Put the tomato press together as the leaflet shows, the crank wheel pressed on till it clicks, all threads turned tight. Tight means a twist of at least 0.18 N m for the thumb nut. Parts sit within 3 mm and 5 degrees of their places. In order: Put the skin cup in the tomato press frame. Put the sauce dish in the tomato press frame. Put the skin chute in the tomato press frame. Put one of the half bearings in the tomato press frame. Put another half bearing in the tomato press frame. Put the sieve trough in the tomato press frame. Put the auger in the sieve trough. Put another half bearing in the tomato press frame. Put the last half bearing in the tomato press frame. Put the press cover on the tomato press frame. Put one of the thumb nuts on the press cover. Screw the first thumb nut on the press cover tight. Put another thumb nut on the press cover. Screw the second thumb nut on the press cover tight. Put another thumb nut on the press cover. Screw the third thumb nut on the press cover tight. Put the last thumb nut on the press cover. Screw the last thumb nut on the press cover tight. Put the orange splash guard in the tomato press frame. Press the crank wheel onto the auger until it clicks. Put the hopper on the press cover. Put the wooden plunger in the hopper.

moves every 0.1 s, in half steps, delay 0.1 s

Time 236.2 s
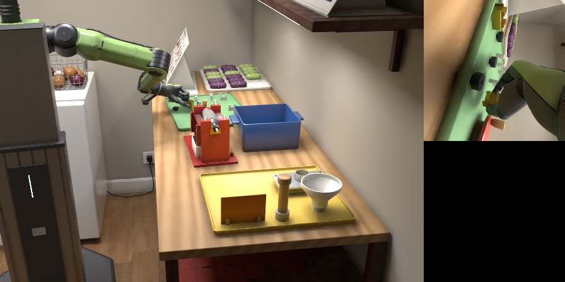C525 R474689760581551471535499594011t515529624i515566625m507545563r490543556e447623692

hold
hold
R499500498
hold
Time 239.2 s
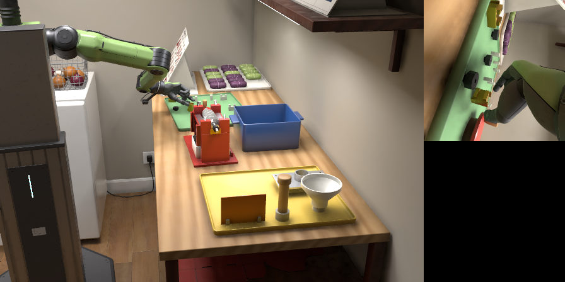C525 R474682760584544468537496593027t514517624i515576625m506543574r490540566e448620695

R501416506500516477500
R505414509507516477500
R509422515517514482500
R516446523528510492500
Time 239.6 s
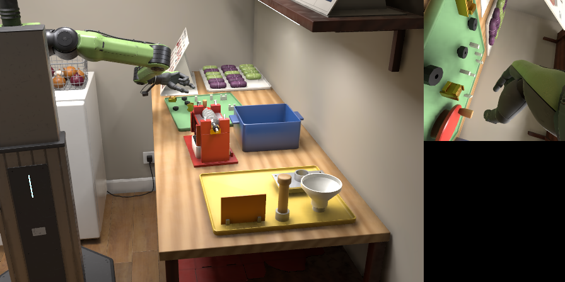C525 R474665762586532461545487588028t514517624i515576625m506543574r490540566e448616700

R521472527532504499500
R523486530535498504500
R523490533535496504500
R521492534536496506500
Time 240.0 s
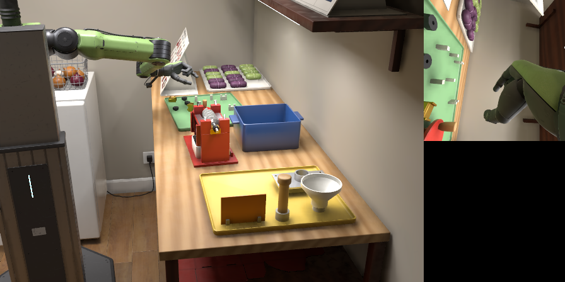C525 R479659768585541467547467582028t514517624i515576625m506543574r490540566e448611702

R522494536537494508500
R525496541534492510500
R526504543532490514500
R527516549528486518500
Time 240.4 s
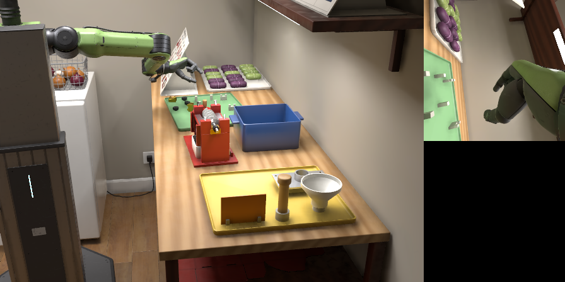C525 R484659778583555485547449572028t514517624i515576625m506543574r490540566e448608704

R528524551524482520500
R529532548518478522500
R529536543513476525500
R526536538511476526500
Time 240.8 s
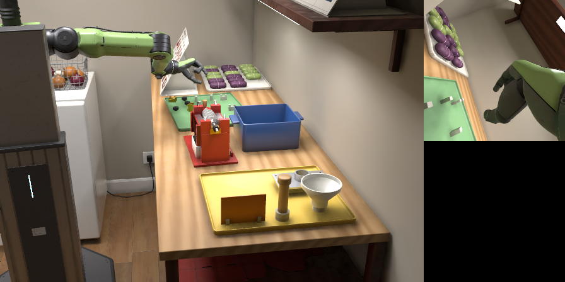C525 R490665787575566503545446571028t514517624i515576625m506543574r490540566e448608704

R521536531509476527500
R517534527508476528500
R515532524507476531500
R513528518507478531500
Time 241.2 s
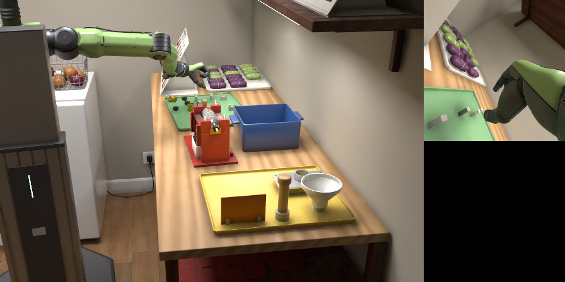C525 R494673794558579519543450575028t514517624i515576625m506543574r490540566e448608704

R510522513504478530500
R506522506504480530500
R503518501504480530500
R501516495504480533500
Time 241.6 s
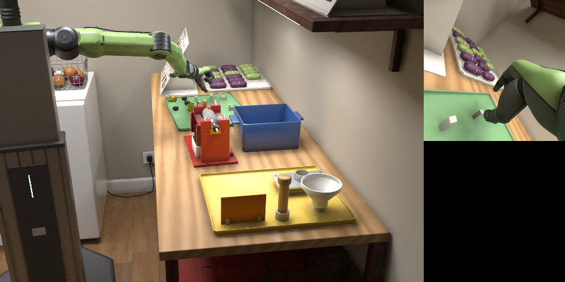C525 R495678797536589529542457580028t514517624i515576625m506543574r490540566e448609703

R500510488504482533500
R497506483501482532500
R494502478501482532500
R492500475499482533500
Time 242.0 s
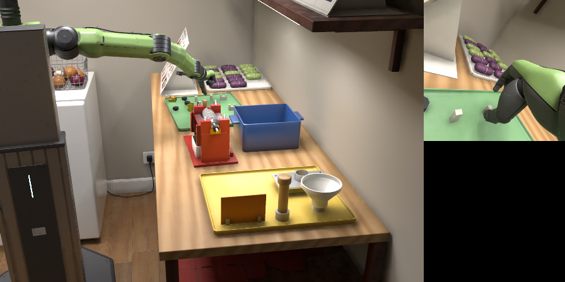C525 R494680794507594534540466585028t514517624i515576625m506543574r490540566e448609702

R490498469497484534500
R490494464497484534500
R487488459497484534500
R485484456495484534500
